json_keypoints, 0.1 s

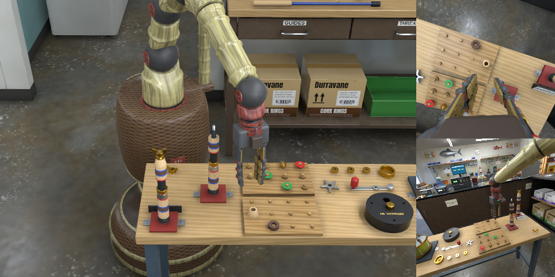R 692 75 122, 7 0 -100, 0 -100 0, 43. Base. Camera 1798 -462 1153, -76 28 -59, 34 94 0
{"arm": {"points": [683.6, 74.7, 241.3, 692.4, 106.6, 121.8, 692.3, 43.6, 121.5]}, "base": [0.0, 0.0, 0.000]}

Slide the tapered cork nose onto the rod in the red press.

{"arm": {"points": [713.2, 73.4, 214.0, 717.9, 105.0, 94.1, 717.7, 41.9, 94.0]}, "base": [0.0, 0.1, 0.000]}
